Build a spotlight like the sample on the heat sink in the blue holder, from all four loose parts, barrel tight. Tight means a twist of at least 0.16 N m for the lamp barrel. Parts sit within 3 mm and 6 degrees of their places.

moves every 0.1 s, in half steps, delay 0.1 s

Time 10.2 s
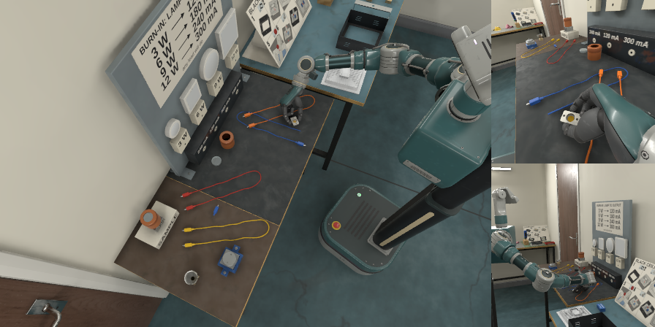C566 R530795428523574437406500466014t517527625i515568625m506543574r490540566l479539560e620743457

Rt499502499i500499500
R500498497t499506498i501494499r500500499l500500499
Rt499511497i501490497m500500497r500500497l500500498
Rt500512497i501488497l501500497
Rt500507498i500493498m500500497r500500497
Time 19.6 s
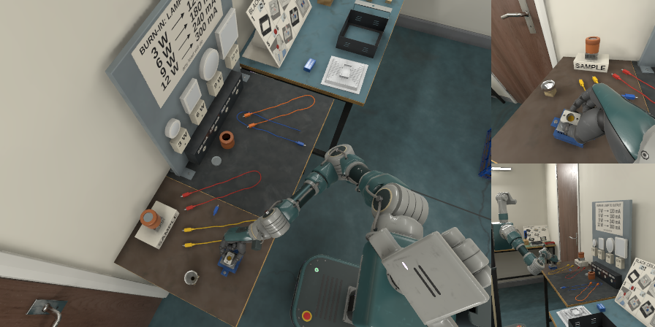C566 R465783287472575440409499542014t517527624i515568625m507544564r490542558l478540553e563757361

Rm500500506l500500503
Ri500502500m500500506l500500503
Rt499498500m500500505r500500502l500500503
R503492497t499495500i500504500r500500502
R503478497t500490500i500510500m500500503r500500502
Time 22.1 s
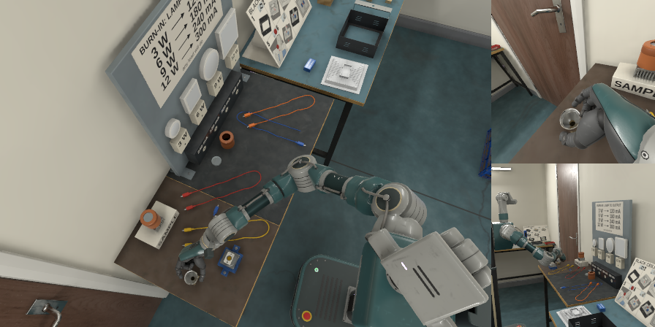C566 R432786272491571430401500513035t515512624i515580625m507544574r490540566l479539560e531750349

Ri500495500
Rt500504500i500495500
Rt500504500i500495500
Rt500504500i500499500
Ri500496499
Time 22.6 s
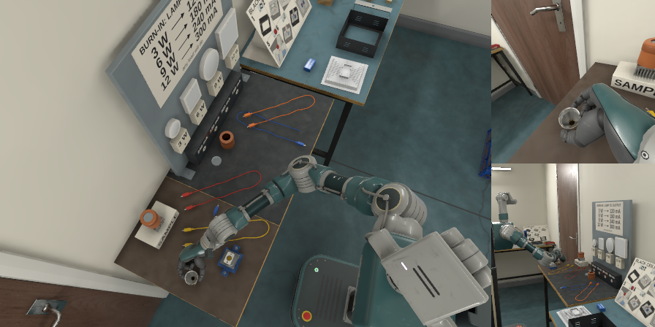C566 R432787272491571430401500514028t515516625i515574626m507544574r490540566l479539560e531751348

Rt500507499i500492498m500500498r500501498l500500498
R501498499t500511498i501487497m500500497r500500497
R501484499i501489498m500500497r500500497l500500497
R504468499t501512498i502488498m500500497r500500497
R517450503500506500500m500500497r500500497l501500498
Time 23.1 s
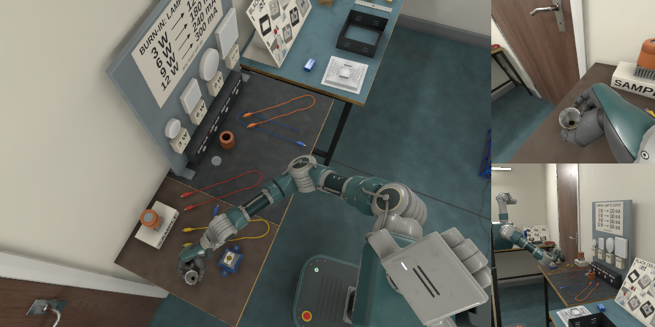C566 R432786272491571430401500514025t515518624i515572625m507544572r490540563l479539557e531750349

R534440512500512500500m500500497r500500497l501501498
R562446524500518500500
R585460535500524497500i501488498m500500497r500500497l500500498
R595474539500528497500e582514540
R594486538500526497500m500500497r500501497l500500498
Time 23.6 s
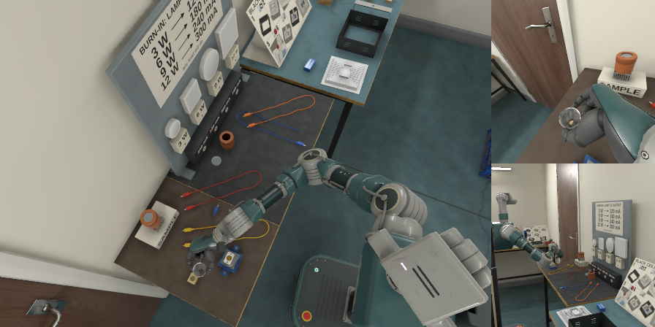C566 R444772278482571432404501527025t515518624i516572625m507544568r490540560l479540554e542752356

R581500530500520500500
R566512523500512500500m500500497l500501498
R545520515500506497500
R525520509m500501498r499501499l500501499
R511512503
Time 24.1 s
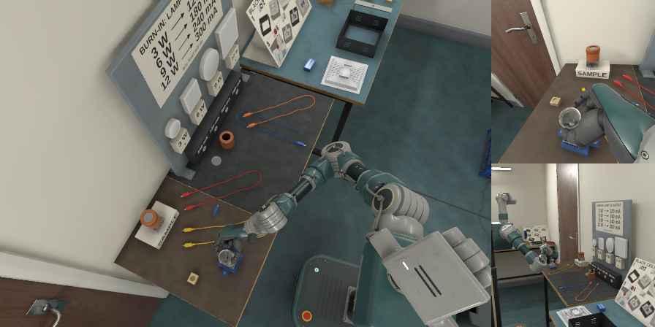C566 R464773287471571436409502542025t515518624i515572625m507544563r491541557l479541552e560754362

R504504499
Rr500502500
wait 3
R500500497
R500502497
R499504496503500500500
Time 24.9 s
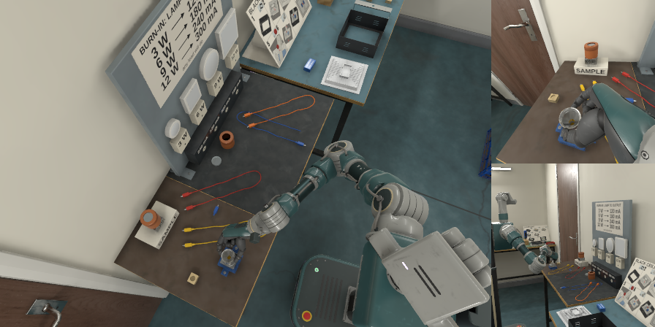C566 R465774287472571435409503542025t515518624i515572625m507545562r490543556l478541551e562754363

R500506494
R500506494503500500500
R502508496
R501508499
R501508499
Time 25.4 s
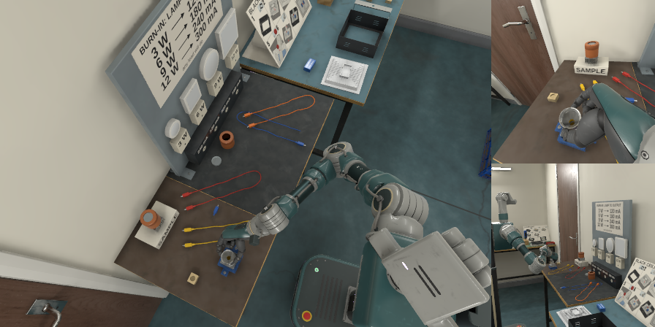C566 R464776287472572437409502542025t515518624i515572625m507545562r490543556l478541551e562755362

R501508499
R500508497
R500506497
hold
R500500497
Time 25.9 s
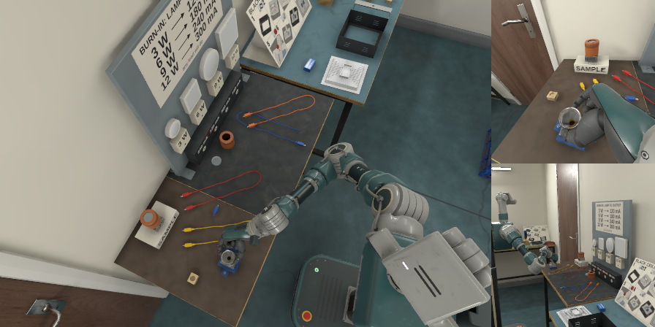C566 R464778287472572437409502542025t516518624i515572625m507545562r490543556l478541551e562755362

hold
R501500499
hold
hold
hold
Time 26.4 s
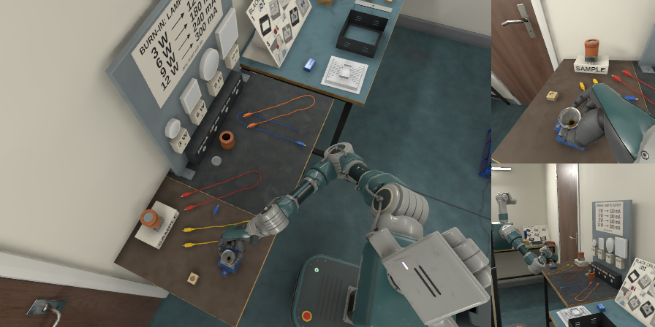C566 R464778287472572437409502542025t516518624i515572625m507545562r490543556l478541551e562755362

Rt501509499i501491498
R503498497t500503500i500496500
Rt500499500i500501500
R500498497t500499500i500501500
Rt500498500i500502500
Rt500498500i500502500
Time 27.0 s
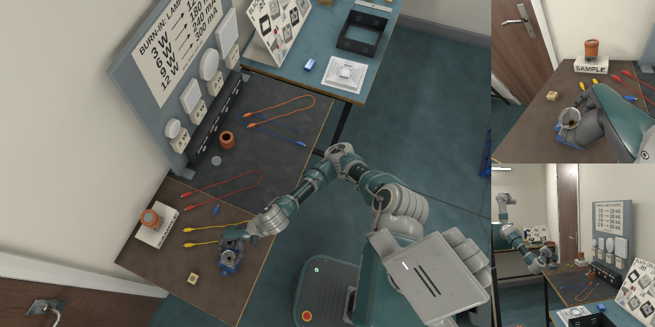C566 R465778287472572437409502542028t516516624i515574626m507545562r490543556l478541551e562755362

Rt500495500i500506500m500500501r500499501l500500501
Rt500496500i500506500m500499505r500498503
Rt500499500m500499506r500497504l500498505
Rm500500506r500498506l500499503
R503488497m500500506l501497504
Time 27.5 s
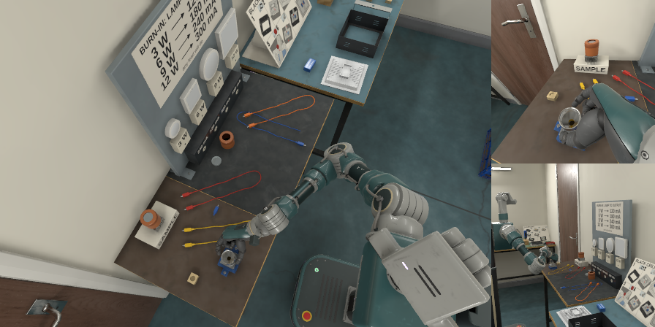C566 R464778287472572437409502542035t516512624i515580626m507544567r490541559l478541553e562755362

R501474499m500500505r500500504l501498503
R498460510500502500500t499500500m500499504r500500502l501499503
R498450527500506500500r500500502
R496456554500514500500r500500502
R491470578501524499500l500501501
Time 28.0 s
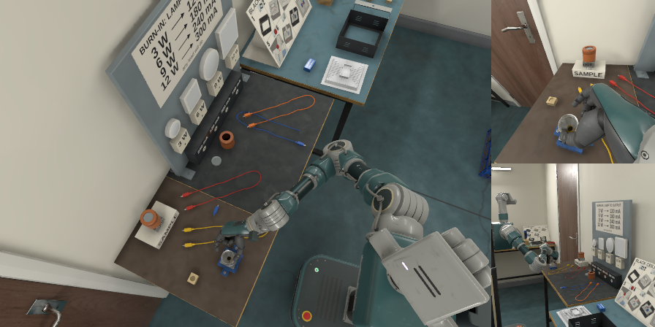C566 R464770290471572437410502544034t515513624i515581626m507543574r490540565l479538558e561753364

R489486590501530499500e526476525
R489498596501534499500e529478522
R490506597501534499500
R490510597503534500500
R489512596503536500500
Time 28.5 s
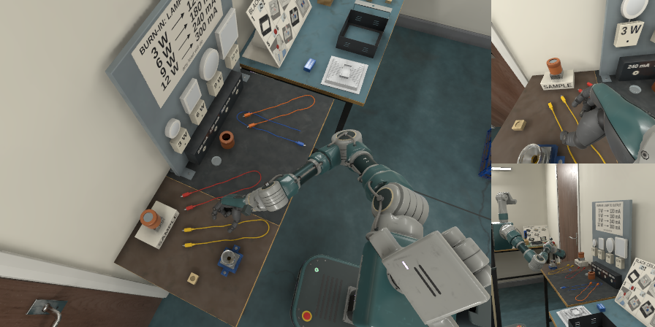C566 R460767315456573448426503567034t515513624i515581626m507543574r490540566l479539559e568747370

R489514596503536500500
R488516594503536497500e508496506
R488514594503536497500
R488514594503536500500
R489520593503534500500
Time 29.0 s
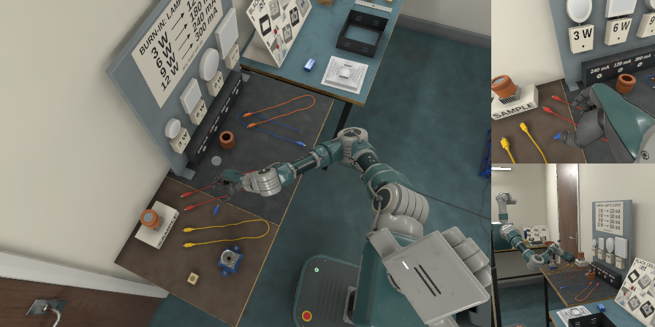C566 R456771343443575466452502588034t515513624i515581626m507543574r490540566l479539559e571746371

R488524592501534499500
R489528590501536499500e485508493
R489534587503534500500e483508491
R489540579503530500500
R491542563501520499500
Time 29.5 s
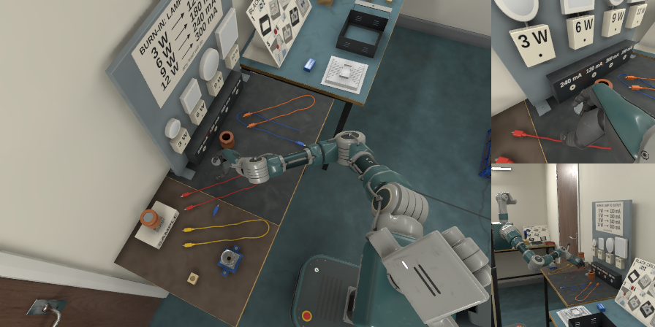C566 R452779370436576487482501598034t515513624i515581626m507543574r490540566l479539559e569748369

R494540549501512499500
R498534532
R498526518
R501514507
hold
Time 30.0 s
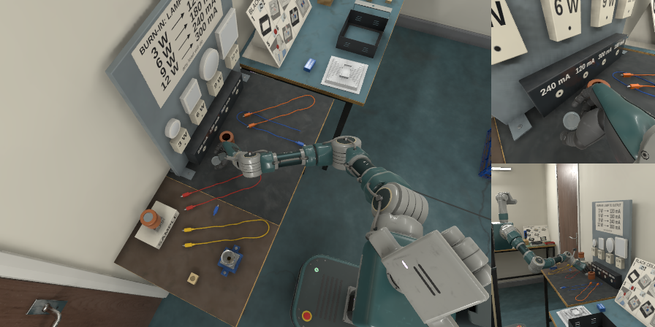C566 R450788382435576494492501600034t515513624i515581626m507543574r490540566l479539559e566751366

R501498499
hold
Rt500502500i500499500
R500500497t500504500i500497500
R500504500t500501500i500499500
R500506500t500503500i500497500
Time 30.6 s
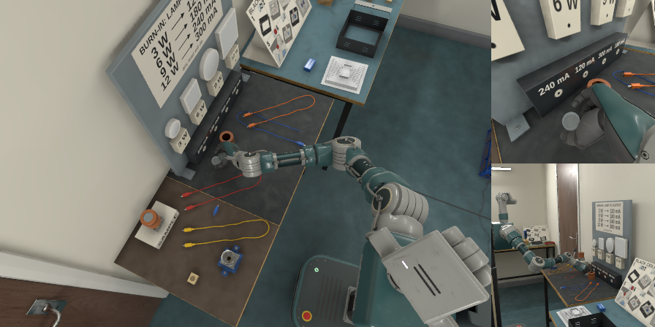C566 R450790383435576494492501600031t515515624i515579626m507543574r490540566l479539559e566751366

R500506500t500499500i499500500
R500506500t500500499
R501508501t500499500i500501500
R503508500
R501508499
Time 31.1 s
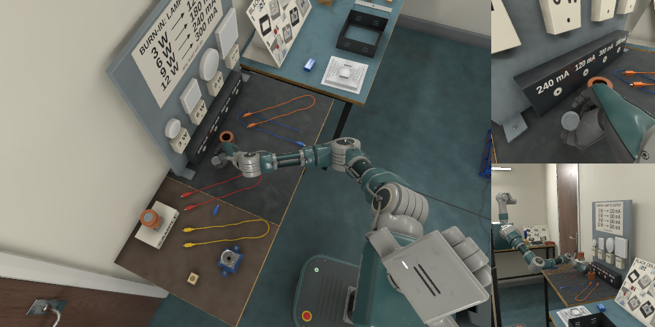C566 R449792384435576494492501600031t515515624i515579626m507543574r490540566l479539559e566752365

R500508497
R500508497
R501508499
R501508499
R501498499
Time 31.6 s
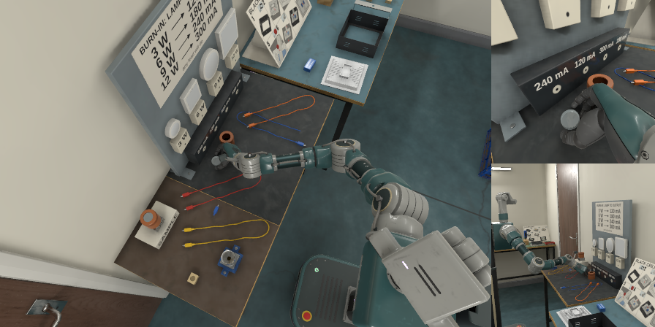C566 R449794384435576495492501600031t516514624i515579626m507543574r490540566l479539559e566753365

Rt499501500
R500498497
hold
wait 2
R501500499t500505500i500495500
R501502499
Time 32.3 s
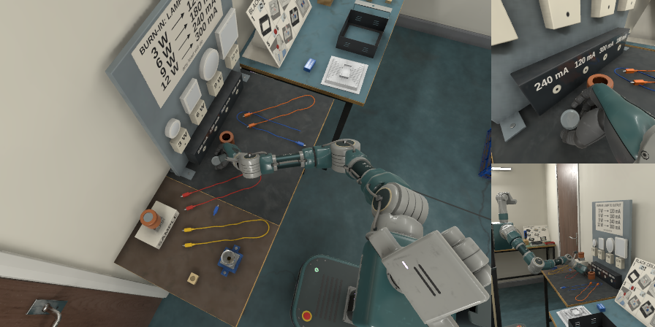C566 R449794384435576494492501600031t515515625i515579626m507543574r490540566l479539559e566753365

Rt500505500i500494500
Rt499504500i499494500
Rt499504500i499494500
Rt499504500i499493500
R502500496t500501499i500492499
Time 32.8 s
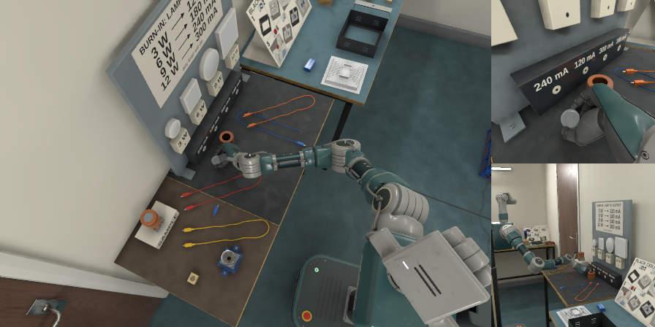C566 R449794384435576495492500600022t515521625i515573626m507543574r490540566l479539559e566753365

R502500496t500504499i500493498
Rt501509498i501490497m500500498r500500498l500500499
Rt501515497i501488497m500500497r500500497l501500497
Rm500500497
Rt500510499i501492499m500500497r500500497l501501497
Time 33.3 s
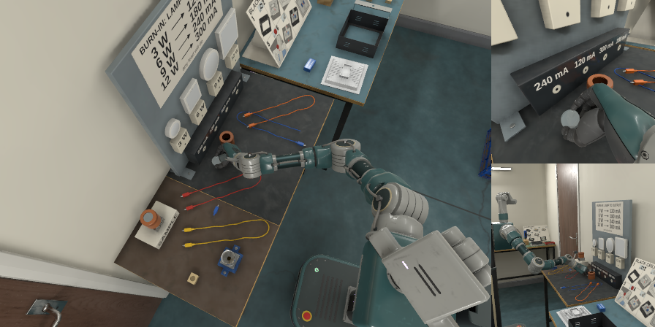C566 R449794384435576495492501600020t515521624i515570625m507543572r490540564l479539557e566753365

R500496497t500508499i501493499m500500497r500500497
R500484497t501510498i502491498m500500497r500500497l500500498
R502466496t501508499i501492499m500500497r500500497l500500498
R505442485501494501500t501506499i501494499m500500497l500500498
R508428468500488500500m500501498r500501499l500501499
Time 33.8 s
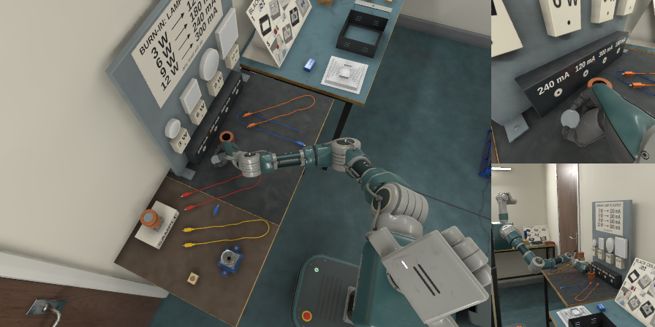C566 R449790383435576494492501600021t515522624i515571626m507543567r490540560l479540554e566752365

R511428442500476500500e519468529
R513438421500466500500m500501500r499502500e525466529
R518452409499462499500t501508499i501492499r499501499e526472522
R520464401499462499500t501509498i501491498m500500499l500500499e522478518
R520474399500462500500t501510498i501490498r500501498e518482513
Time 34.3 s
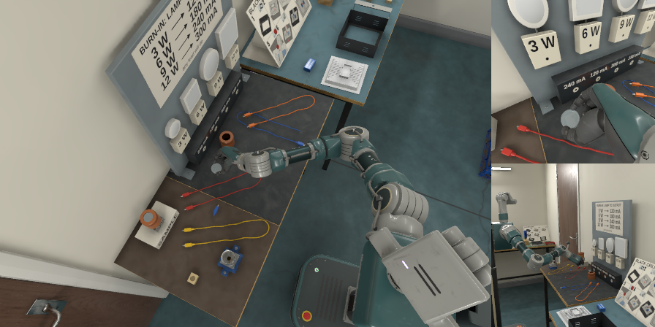C566 R454773364439576477466501594021t515521624i515571626m507544566r490542559l479541553e571745372

R518480397500462500500t501511498i501489498m500500498r500501498l500501498
R518484397499462499500t501513498i501488498m500501498r500501498
R518486394499460499500t501511498i501490498
R520486396500460500500t501512498i501489498r500501499
R520488396500462500500i501488497e491494503
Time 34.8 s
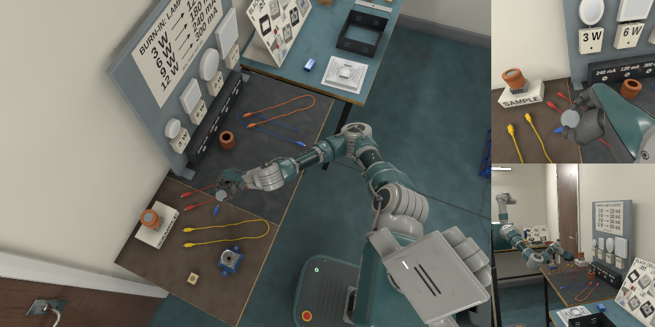C566 R459769336452577458435501576021t515522624i515571626m507545563r490542556l478542551e574743373

R518490394499462499500
R517492396499462499500t501511498i501489498
R518498397499464499500t501510498i501491498
R518504400499468499500t501509498i501492498
R515512414500478500500t500506499i501495499m500500501r500500501l500500501
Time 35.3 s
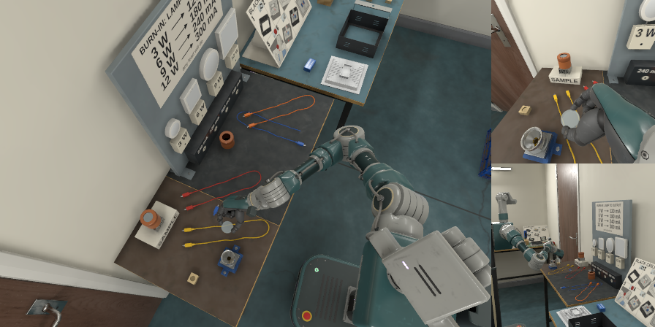C566 R465767307469577443413502550021t515522624i515571626m507545563r490543556l478542551e568744372

R515518431499486501500m500499502r500499502l501499502
R511522454m500499503
R506518472r500499502e496512490
R503512486l500500501
hold
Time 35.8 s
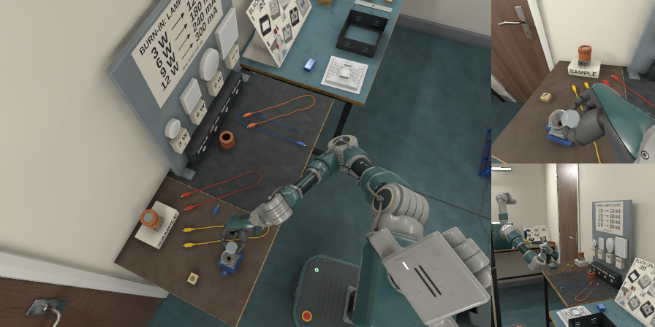C566 R468771294474576440409502542021t515521624i515571625m507544566r490542558l479541553e565751366

R501500499
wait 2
R499500493
R496500490
R497500489501500499500
R497500489
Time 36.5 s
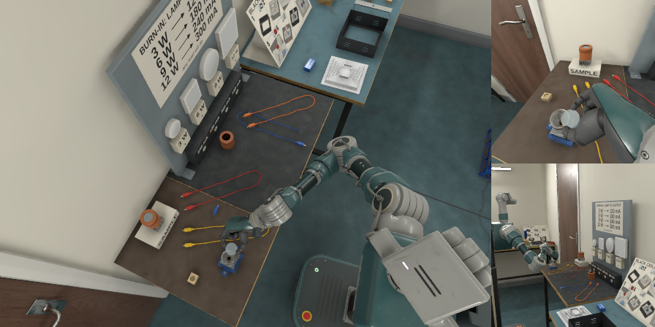C566 R468772293474576440409502542021t515521624i515571625m507544566r490542559l478541553e564751366

R497500489
R497500489
R496500487
R496500487
R496500490
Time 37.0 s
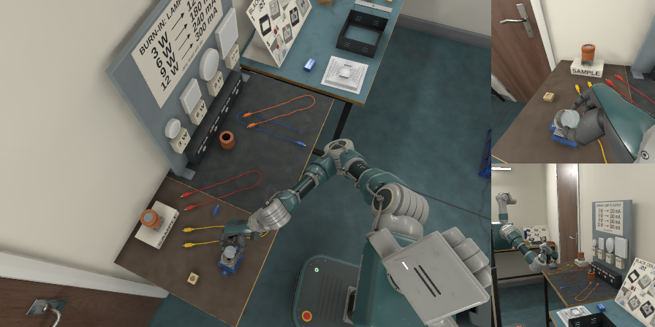C566 R467772290475576441409503542021t515521624i515571625m507544566r490542559l478541553e562753364

R496500490
R497502489
R497502489
R497504489
R497504491501500501500
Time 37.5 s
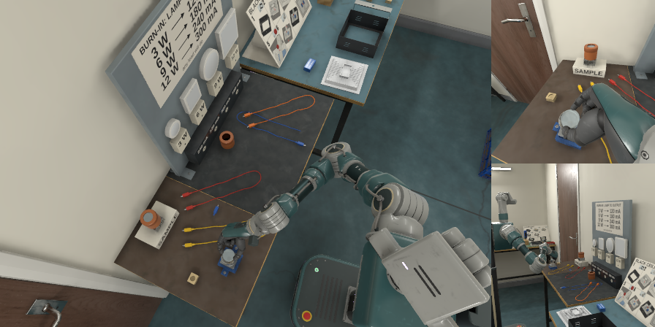C566 R465773288475576441409503542021t515521624i515571625m507544566r490542559l478541553e560755362

R500506494
R502508496
R502510496
R500510497
hold
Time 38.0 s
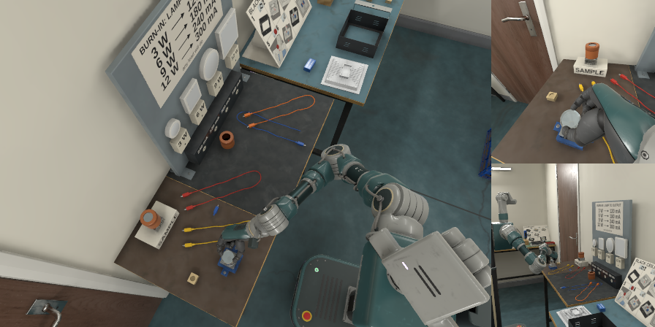C566 R465775287474576441409502542021t515521624i515571625m507544566r490542559l478541553e560756360

R501498499t501507499i501493499
hold
Rr500500499
Ri500493499
hold
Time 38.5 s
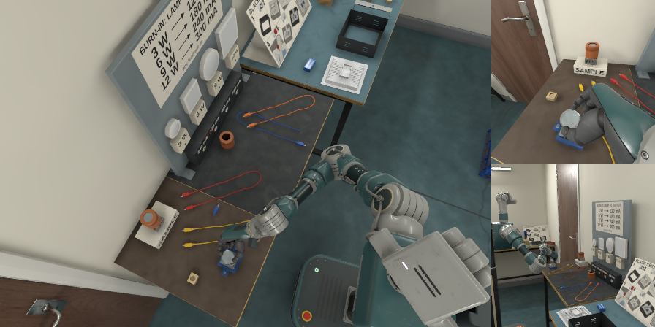C566 R465775287474576441409502542021t516521624i515571626m507544566r490542559l478541553e560756360

hold
Rt500504499i501497499
R501498499t500499500i501500500
Ri500501500
Rt500498500i500502500
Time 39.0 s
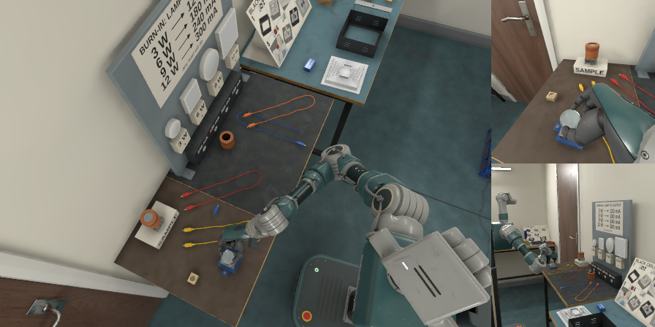C566 R465775287474577441409502542022t516521624i515572625m507544566r490542559l478541553e560756361

R502498496t500498500i500502500
Rt500497500i500503500
Rt500496500i500505500m500499503r500500502l500500502
Ri500504500m500499505r500499505l500500503
Rm500500506
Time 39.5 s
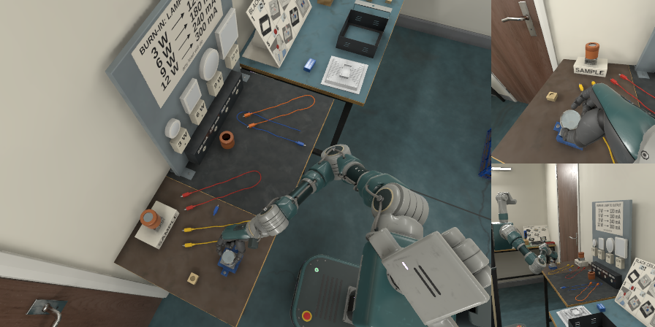C566 R465774287474577441409502542028t515517624i515576626m507544567r490542559l478541554e560756360

Rm500500505r500499505
R501488499t500494500i500506500r500500502l500500502
R500472500t500488500i500511500r500500502
R501460516501498499500t500484500i500516500
R499456537504496499500t500487500i500513500l500499501
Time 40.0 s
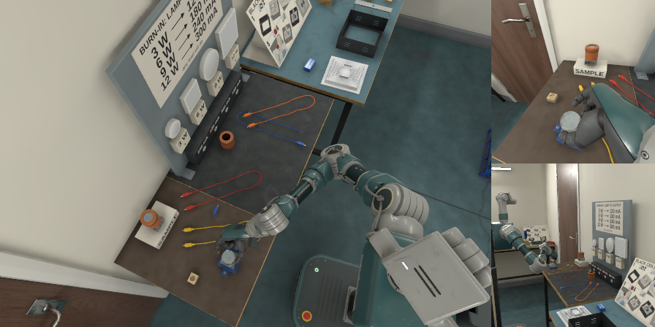C566 R465772287474576441409502542038t515510624i515584626m507543574r490541565l478541558e559755361

R498460565508488500500
R498468588514480503500
R496478600518474502500l501499501
R496486600520472501500
R496490600521472502500
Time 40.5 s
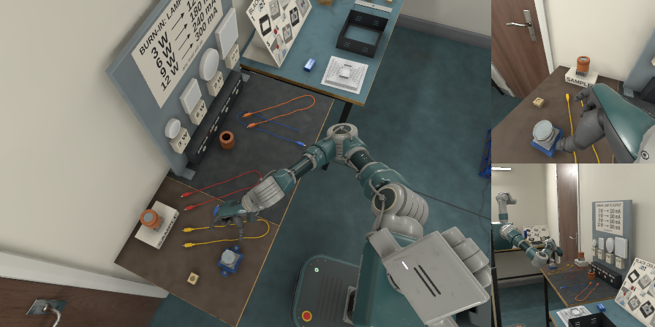C566 R464763307481582446404498529058t515497624i515597626m507543574r490541566l478540559e563740374

R496492600521472502500
R497496602521470502500
R497498602521470502500
R496498600521472502500
R497496599521472502500e503476509
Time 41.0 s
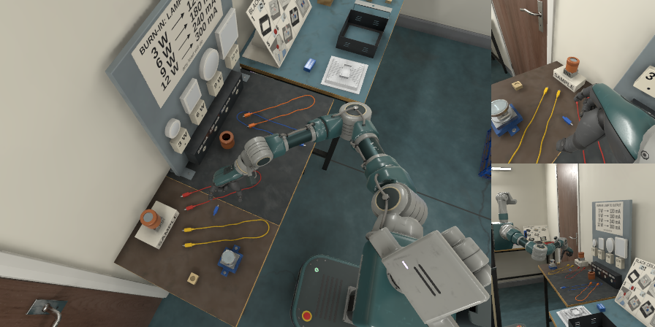C566 R463762333492591459400493505058t515497624i515597626m507543574r490541566l479539559e569725381

R499496598521470502500
R499498600521470502500
R497498599521470502500
R499500598523470503500
R497502599523472503500
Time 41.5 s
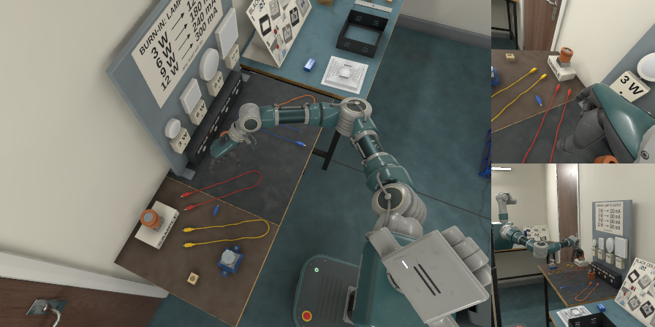C566 R462763365499597477404493474058t515497624i515597626m507543574r490541566l479539559e567722382

R500508599521472502500
R499512595521474502500
R498516590518476502500
R499522578513484502500
R500528561508490500500
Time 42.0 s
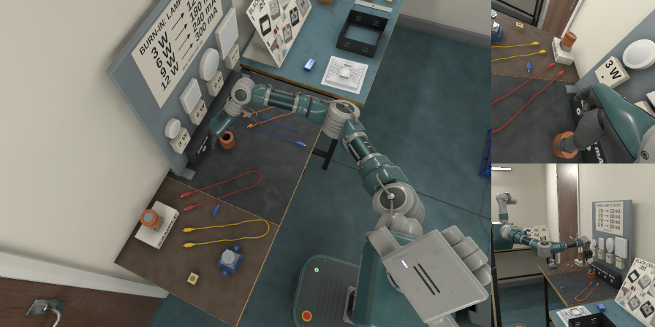C566 R461766393500600496413498450058t515497624i515597626m507543574r490541566l479539559e556721380

R500526541506496500500
R499520523
R503512509
hold
hold
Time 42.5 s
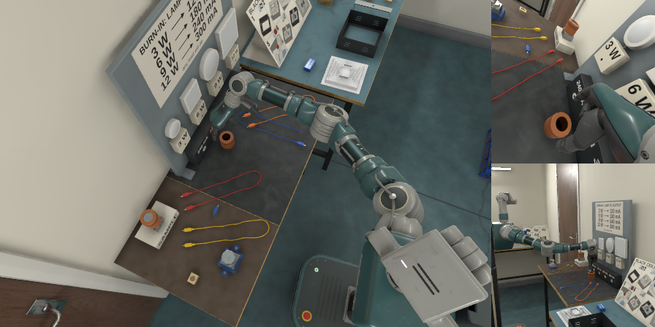C566 R460772404500600499416500446058t515497624i515597626m507543574r490541566l479539559e549722378

hold
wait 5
Rm499500501
Rt500498500i502502500m499500509
Rt500495500i505506500m498509530
Rt500492499i507508499m499537546
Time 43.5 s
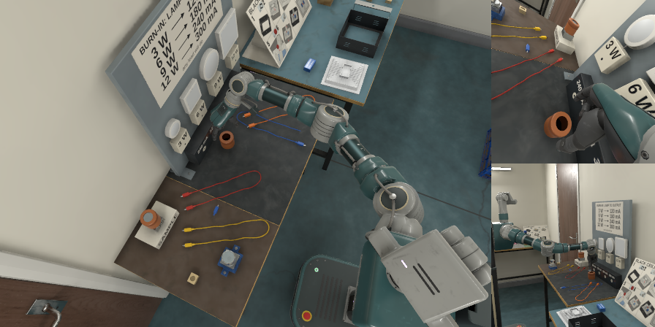C566 R460772404500600499415500447059t515496624i516598626m506543580r490541566l479539559e549722378

Rt500493499i506506499m500560540
Ri504503499m502546521
Rm502527503
Rm501511499
hold
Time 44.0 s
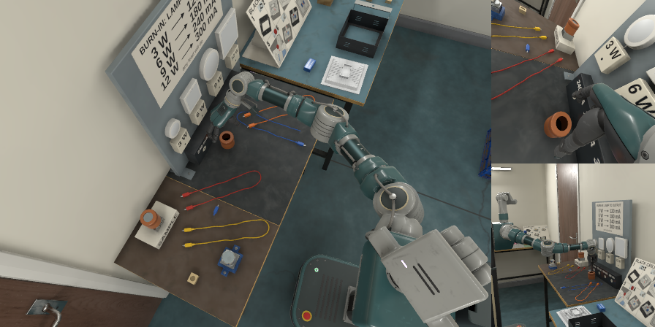C566 R460772404500600499415500447096t515488623i523603625m506601626r490541566l479539559e549722378

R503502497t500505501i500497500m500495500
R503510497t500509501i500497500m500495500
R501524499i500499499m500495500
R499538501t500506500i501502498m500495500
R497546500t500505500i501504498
